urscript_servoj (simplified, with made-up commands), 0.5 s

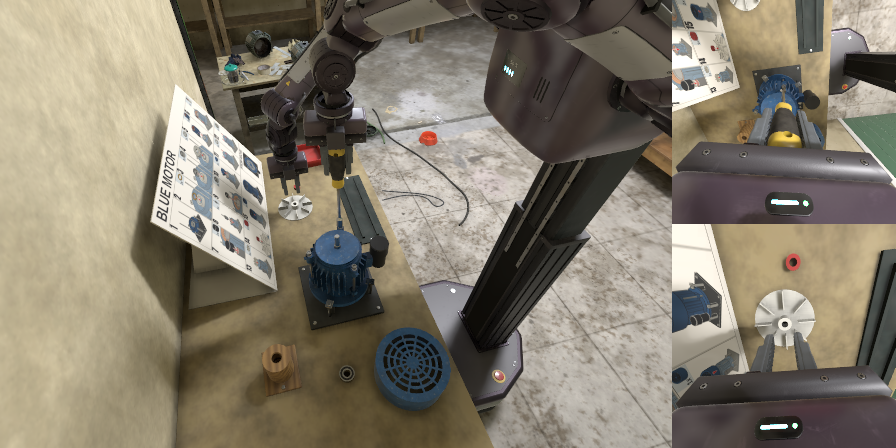R joints 77 37 -121 60 -51 9 30, 538 -334 84, 0 0 -100, -100 0 0, 26. L joints 120 -4 -119 89 -59 31 82, 450 -69 363, -2 0 -100, -98 21 2, 33. Torso joints 912. Base. Camera 570 475 821, -13 -65 -75, -97 23 -3
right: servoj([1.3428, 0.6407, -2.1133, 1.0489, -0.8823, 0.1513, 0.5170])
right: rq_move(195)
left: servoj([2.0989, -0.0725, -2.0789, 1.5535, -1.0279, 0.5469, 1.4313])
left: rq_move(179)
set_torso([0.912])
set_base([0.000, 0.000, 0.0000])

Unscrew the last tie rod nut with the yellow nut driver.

right: servoj([1.3451, 0.6421, -2.1130, 1.0521, -0.8841, 0.1503, 0.5178])
left: servoj([2.2464, -0.1408, -2.2287, 1.6168, -0.7899, 0.6405, 0.4776])
left: rq_move(255)
set_torso([0.911])
set_base([0.000, 0.000, 0.0002])
